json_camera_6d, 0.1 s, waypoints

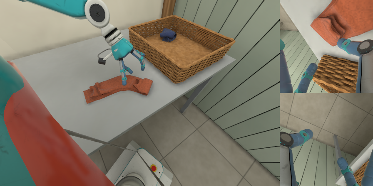R 388 37 126, 0 59 81, -25 -79 57, 60, tips 0 -37 124, 96 0 109, 0 36 123, -92 0 112. L -16 -99 423, 52 66 54, -76 7 65, 50, tips 0 32 123, 93 0 111, 0 -32 123, -97 0 108. Base. Head 37 54. Camera 383, 0 -58 -81
{"right": {"position": [0.388, 0.037, 0.126], "rotation": [-0.969, 0.201, -0.140, -0.246, -0.785, 0.569], "gripper": 0.060, "thumb": [0.000, -0.037, 0.124], "index": [0.096, 0.000, 0.109], "middle": [0.000, 0.036, 0.123], "ring": [-0.092, 0.000, 0.112]}, "left": {"position": [-0.016, -0.099, 0.423], "rotation": [-0.391, 0.749, -0.535, -0.759, 0.067, 0.648], "gripper": 0.050, "thumb": [0.000, 0.032, 0.123], "index": [0.093, 0.000, 0.111], "middle": [0.000, -0.032, 0.123], "ring": [-0.097, 0.000, 0.108]}, "base": [0.000, 0.000, 0.000], "head": [0.650, 0.949]}

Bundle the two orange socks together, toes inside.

{"right": {"position": [0.388, 0.037, 0.125], "rotation": [-0.972, 0.192, -0.133, -0.233, -0.788, 0.570], "gripper": 0.059, "thumb": [0.000, -0.037, 0.124], "index": [0.096, 0.000, 0.108], "middle": [0.000, 0.036, 0.123], "ring": [-0.096, 0.000, 0.108]}, "left": {"position": [0.019, -0.082, 0.426], "rotation": [-0.375, 0.751, -0.544, -0.886, -0.116, 0.450], "gripper": 0.050, "thumb": [0.000, 0.032, 0.123], "index": [0.097, 0.000, 0.108], "middle": [0.000, -0.031, 0.123], "ring": [-0.096, 0.000, 0.108]}, "base": [0.000, 0.000, 0.000], "head": [0.650, 0.943]}
